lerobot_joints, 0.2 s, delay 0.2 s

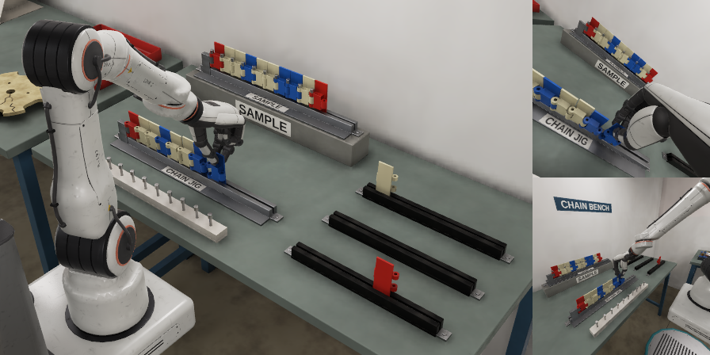R joints -24 -4 136 -66 20 72, 528 159 103, 8 -1 -100, 100 1 8, 0, tips 21 56 176, 33 76 178, 9 76 178, -14 61 79, -31 59 72. Torso joints 516. Base. Camera -471 -874 1097, 60 53 -60, 65 -76 -2
{"j1.pos": -23.6, "j2.pos": -4.0, "j3.pos": 136.4, "j4.pos": -66.3, "j5.pos": 20.1, "j6.pos": 72.3, "grip.pos": 0, "thumb_x.pos": 20.8, "thumb_y.pos": 55.8, "thumb_z.pos": 176.1, "index_x.pos": 33.3, "index_y.pos": 76.3, "index_z.pos": 177.6, "middle_x.pos": 8.5, "middle_y.pos": 76.3, "middle_z.pos": 178.0, "ring_x.pos": -14.0, "ring_y.pos": 61.2, "ring_z.pos": 79.3, "little_x.pos": -31.1, "little_y.pos": 59.5, "little_z.pos": 72.5, "t1.pos": 516.1, "forward.pos": 0.0, "left.pos": 0.0, "turn_left.pos": 0.0}

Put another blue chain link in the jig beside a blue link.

{"j1.pos": -23.8, "j2.pos": -4.0, "j3.pos": 136.2, "j4.pos": -65.8, "j5.pos": 20.5, "j6.pos": 71.7, "grip.pos": 0, "thumb_x.pos": 20.6, "thumb_y.pos": 66.2, "thumb_z.pos": 173.2, "index_x.pos": 32.4, "index_y.pos": 71.7, "index_z.pos": 175.7, "middle_x.pos": 8.2, "middle_y.pos": 70.9, "middle_z.pos": 175.7, "ring_x.pos": -14.2, "ring_y.pos": 61.6, "ring_z.pos": 78.9, "little_x.pos": -30.3, "little_y.pos": 58.9, "little_z.pos": 72.8, "t1.pos": 516.0, "forward.pos": -0.1, "left.pos": 0.0, "turn_left.pos": 0.0}
